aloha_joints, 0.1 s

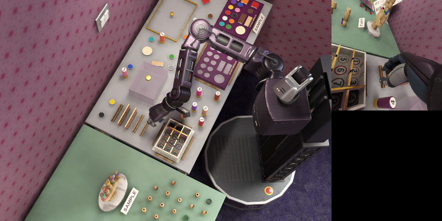R joints 100 35 -112 113 -130 52 -108, 520 -29 84, 7 2 -100, 91 41 8, 17, tips 12 25 105, 20 54 105, 5 54 105, -9 34 55, -18 33 50. Torso joints 546. Base. Camera 540 567 1801, -3 -35 -94, -100 5 2
[1.751, 0.611, -1.955, 1.973, -2.271, 0.909, -1.880, 0.21, 0.012, 0.025, 0.105, 0.020, 0.054, 0.105, 0.005, 0.054, 0.105, -0.009, 0.034, 0.055, -0.018, 0.033, 0.050, 0.546, 0.000, 0.000, 0.000]

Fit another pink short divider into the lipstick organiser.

[1.740, 0.567, -1.938, 1.896, -2.255, 1.011, -1.776, 0.21, 0.012, 0.025, 0.105, 0.020, 0.053, 0.105, 0.005, 0.055, 0.105, -0.009, 0.034, 0.054, -0.017, 0.033, 0.050, 0.546, 0.000, 0.000, 0.000]
